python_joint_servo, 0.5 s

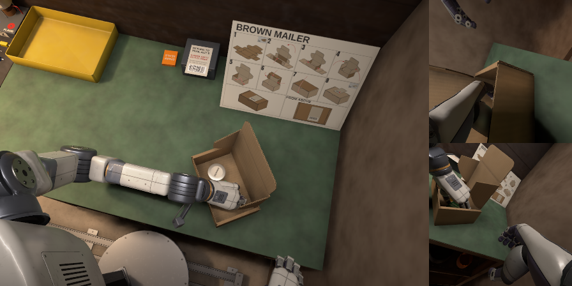R joints 15 46 -33 124 38 -58 14, 477 -149 1003, 14 10 -98, 80 57 18, 60, tips 15 9 124, 21 84 125, 4 84 125, -13 85 122, -28 87 109. L joints 5 22 -35 113 7 -63 -15, 477 104 901, 32 26 -91, -64 77 0, 45, tips 16 -17 124, 23 -77 125, 7 -76 126, -10 -43 56, -22 -41 51. Torso joints 842. Base. Camera 357 -27 1871, 15 29 -94, 90 -43 1
right.servo_j([0.268, 0.799, -0.575, 2.157, 0.664, -1.014, 0.242])
right.gripper.move(0.060)
right.move_thumb(0.015, 0.009, 0.124)
right.move_index(0.021, 0.084, 0.125)
right.move_middle(0.004, 0.084, 0.125)
right.move_ring(-0.013, 0.085, 0.122)
right.move_little(-0.028, 0.087, 0.109)
left.servo_j([0.095, 0.391, -0.617, 1.978, 0.117, -1.092, -0.269])
left.gripper.move(0.045)
left.move_thumb(0.016, -0.017, 0.124)
left.move_index(0.023, -0.077, 0.125)
left.move_middle(0.007, -0.076, 0.126)
left.move_ring(-0.010, -0.043, 0.056)
left.move_little(-0.022, -0.041, 0.051)
torso.move(0.842)
base.move(0.000, 0.000, 0.000)

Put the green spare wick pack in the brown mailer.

right.servo_j([0.268, 0.799, -0.575, 2.156, 0.664, -1.014, 0.242])
right.move_index(0.021, 0.085, 0.126)
right.move_middle(0.003, 0.085, 0.125)
right.move_ring(-0.013, 0.085, 0.121)
left.servo_j([0.096, 0.391, -0.617, 1.977, 0.118, -1.094, -0.270])
left.gripper.move(0.052)
left.move_thumb(0.016, -0.012, 0.124)
left.move_index(0.023, -0.082, 0.125)
left.move_middle(0.007, -0.080, 0.126)
left.move_ring(-0.011, -0.043, 0.056)
left.move_little(-0.021, -0.041, 0.052)
